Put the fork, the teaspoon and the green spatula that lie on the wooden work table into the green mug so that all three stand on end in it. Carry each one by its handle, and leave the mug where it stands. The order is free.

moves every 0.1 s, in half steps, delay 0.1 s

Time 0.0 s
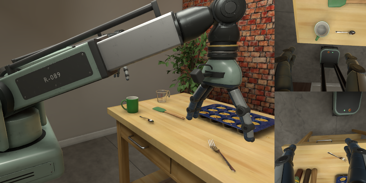C513 R547543355500600500447500585126t500425646i512574647m488574647e524490359 L476544543500600500553500415126t500575645i512426647m488426647e459490528

R500498500 L500498500
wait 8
L502500501t500499500i500501500m500501500
L514506499t500488500i500512500m500512500
L533514496501500498500i500512500m500512500
L556522492503502495500t500489500i500511500m500511500
L576528490505504491500t500493499i500511499m500511499
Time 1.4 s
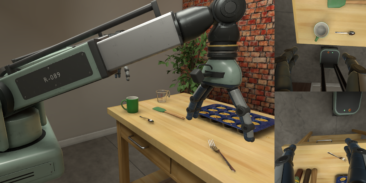C513 R547543355500600500447500585126t500425646i512574647m488574647e524490359 L478545543500600500553500415113t500566646i512436647m488436647e460491528

L597536486509508485500t500494500i500511500m500511500
L613542484512510479500t500494500i500511500m500511500
L621544482515512474500t500494500i500512498m500512498
L625546482516514473500t500493500i500512495m500512495
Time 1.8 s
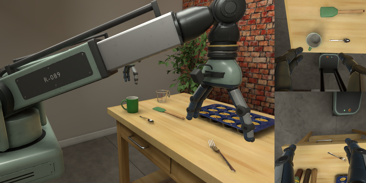C513 R547543355500600500447500585126t500425646i512574647m488574647e524490359 L494551541507600505550500413093t500558646i512448647m488448647e470496524

L626546480519514472500t500492500i500512490m500512490
L627546483519514472500t500491500i500513486m500513486
L627546483519514472500t500491496i500511489m500511489
L627546483518514471500t500491493i500510494m500510494
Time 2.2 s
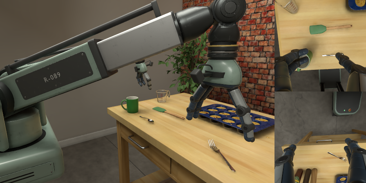C513 R547543355500600500447500585126t500425646i512574647m488574647e524490359 L519560537525596514542503409063t500547646i512467634m488467634e483507515

R499498502 L628546481518514471500t500491489i500503498m500503498
L625548482518514471500t500488487i500504499m500504499
L623552481518514471500t500489490
L620558483518514471500t500492495
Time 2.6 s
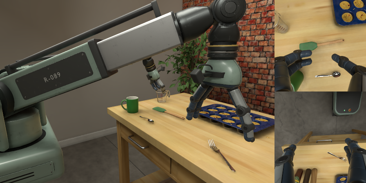C513 R547543355500600500447500585126t500425646i512574647m488574647e524490359 L538567534540590520536505407046t500535635i512473631m488473631e492515511

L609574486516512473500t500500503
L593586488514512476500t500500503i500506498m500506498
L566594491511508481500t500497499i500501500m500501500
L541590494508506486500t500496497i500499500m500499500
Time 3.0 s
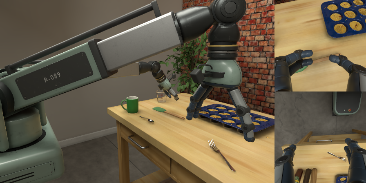C513 R548543355500600500447500585126t500425646i512574647m488574647e524490359 L558579531554580524530509405038t500530632i512476630m488476630e501529507

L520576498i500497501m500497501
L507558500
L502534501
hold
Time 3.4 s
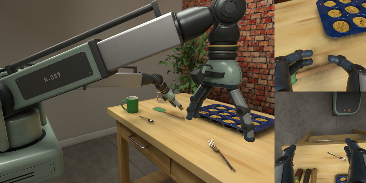C513 R548543355500600500447500585126t500425646i512574647m488574647e524490359 L563593531560576526528510404034t500526630i512475630m488475630e504545505

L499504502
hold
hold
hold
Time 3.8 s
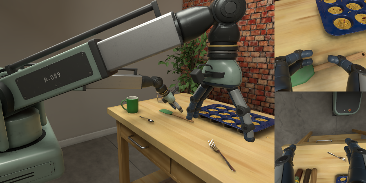C513 R547543355500600500447500585126t500425646i512574647m488574647e524490359 L563595531560576526528510404034t500526629i512475630m488475630e504545506

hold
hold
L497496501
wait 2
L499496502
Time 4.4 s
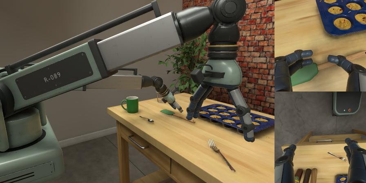C513 R548543355500600500447500585126t500425646i512574647m488574647e524490359 L563595531560576526528510404034t500526629i512475630m488475630e504545506

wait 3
L506492494501500498500t500488500i500512500m500512500
L514486485500500496500
L526486472501500491500t500489500i500512500m500512500
L534492462498500487500t500503499i500500499m500500499
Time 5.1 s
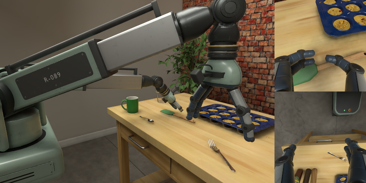C513 R547543355500600500447500585126t500425646i512574647m488574647e524490359 L564593530560575526528510404019t500518630i512482631m488482631e504545505

L540500456498500485500t500502499i500501499m500501499
L540504456498502485500t500500499i500502500m500502500
L531510465498502487500t500496501
L522516476501500491500t500495501
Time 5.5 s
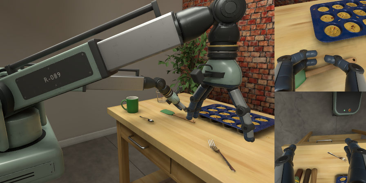C513 R548543355500600500447500585126t500425646i512574647m488574647e524490359 L571593522567570525528507404013t500517629i512487630m488487630e507547498

L511520486500500496500t500498500
L505522496t500498500i500501500m500501500
L500522500t500499499i500502500m500502500
L499522502t500501500i500500501m500500501
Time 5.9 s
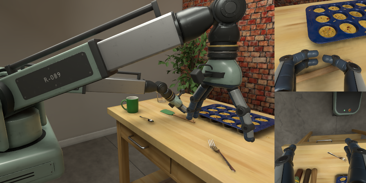C513 R548543355500600500447500585126t500425646i512574647m488574647e524490359 L574597520569568525528506404008t500513629i512488630m488488630e508551497

L497520501t500499500i500500501m500500501
L496516500i500499500m500499500
L491510495t500499500i500500499m500500499
L486504492
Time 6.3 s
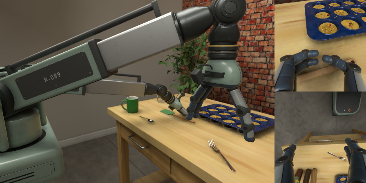C513 R548543355500600500447500585126t500425646i512574647m488574647e524490359 L573600520569568525528506404007t500512629i512489631m488489631e508554497

L479500485
L472498481
L463498476
L457498474
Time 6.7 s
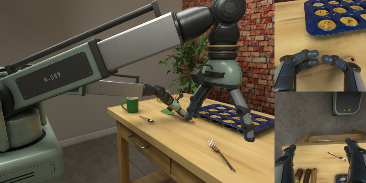C513 R548543355500600500447500585126t500425646i512574647m488574647e524490359 L570601517569568525528506404007t500512629i512489630m488489630e503554494

L450498475
L446498477
L446500481
L447500487
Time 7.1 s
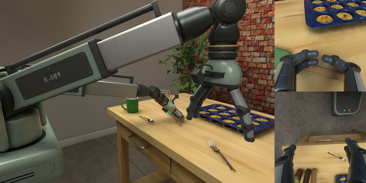C513 R547543355500600500447500585126t500425646i512574647m488574647e524490359 L561600513569568525528506404007t500512629i512489630m488489630e495554490

L453500493
L457500498
L467500501m500500501
L474498501
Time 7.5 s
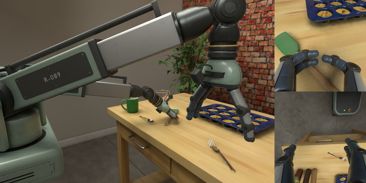C513 R547543355500600500447500585126t500425646i512574647m488574647e524490359 L554600511569568525528506404007t500512629i512489630m488489630e488554489

L483486501
L490472501503504502500t500506500i500494500m500494500
L495468501511512509500t500514501i500486500m500485499
L495474501519522519500m500487499
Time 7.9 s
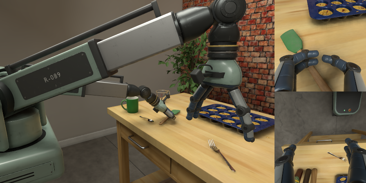C513 R547543355500600500447500585126t500425646i512574647m488574647e524490359 L551599511569568525528507404009t500513629i512488630m488488631e486552489

L493484500527534525500t500509501m500491500
L492488502531542530500
L492492502533548534500
L491494504534550537500t500500499
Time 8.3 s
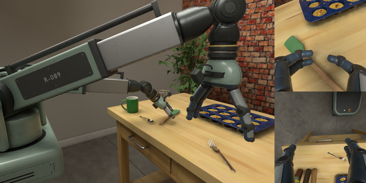C513 R547543355500600500447500585126t500425646i512574647m488574647e524490359 L550596511564573523509523403034t500526630i512475630m488475630e487547489

L490494501532554536500
L489496503531554535500
L489496503529556534500
L491496504527556533500
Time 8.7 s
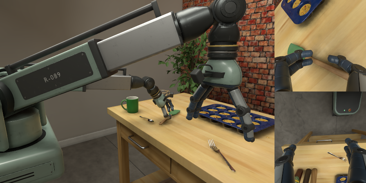C513 R547543355500600500447500585126t500425646i512574647m488574647e524490359 L548595512554581520474539412035t500526629i512475630m488475631e491543491

L490496501527558533500
L490498501524560533500
L490498501523560532500
L491498504521562531500
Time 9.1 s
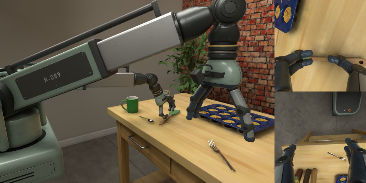C513 R547543355500600500447500585126t500425646i512574647m488574647e524490359 L546595512544588517439544434035t500526629i512475630m488475631e495539493

L491498504519562530500
L489498503516564531500
L490500501515564530500
L490500501513564529500
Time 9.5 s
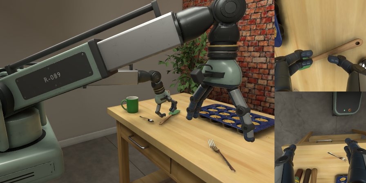C513 R547543355500600500447500585126t500425646i512574647m488574647e524490359 L544595512534593514413536466035t500526629i512475630m488475631e500537496

L491500504510564527500
L491498504508564526500
L491498504506560525500
L490500501504554521500
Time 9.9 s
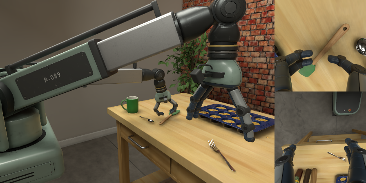C513 R548543355500600500447500585126t500425646i512574647m488574647e524490359 L542595513521597509402520509035t500526629i512475630m488475631e506535499

L490502501504544516500
L490504501502534513500
L492502502
L496500502500510504500
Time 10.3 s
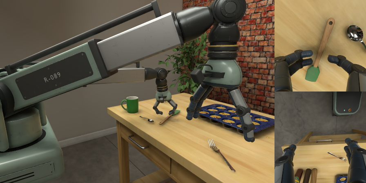C513 R548543355500600500447500585126t500425646i512574647m488574647e524490359 L540596513514599507406510534035t500526629i512475630m488475631e509535500

hold
L499498502
hold
hold
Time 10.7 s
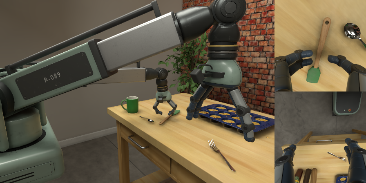C513 R548543355500600500447500585126t500425646i512574647m488574647e524490359 L540596513513599506407509536035t500526629i512475630m488475631e509535500

L500500500500502500500
L499504497502508501500
L500508496503512499500
L500510496503514499500
L502510497503516499500
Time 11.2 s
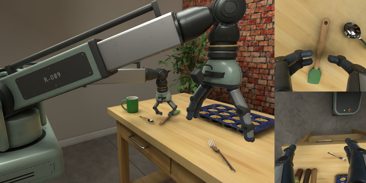C513 R548543355500600500447500585126t500425646i512574647m488574647e524490359 L540597512513599507409509540035t500526629i512475630m488475631e509535500

L502510497503516502500
L502510497503516502500
L500510496502512501500
L499510497502510501500
